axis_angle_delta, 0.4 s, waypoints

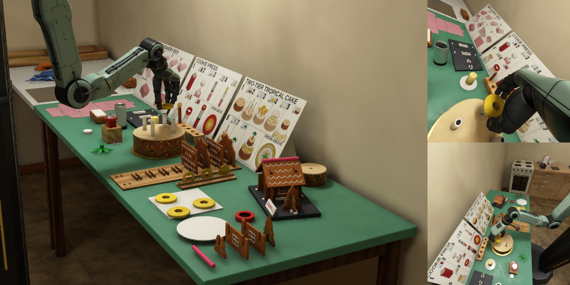R 492 287 177, 0 -1 -100, 64 77 -1, 60, tips 20 17 149, 31 95 150, 8 95 150, -13 51 68. Base. Camera 53 -2196 855, 23 92 -32, 97 -25 0

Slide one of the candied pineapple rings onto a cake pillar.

position: 0.1 0.8 -1.4; rotation: 0.95 -0.30 0.04 0.5; gripper: 4.5; thumb: 0.0 0.9 0.0; index: 0.0 -0.6 0.0; middle: 0.0 -0.5 -0.1; ring: 0.0 0.0 0.0
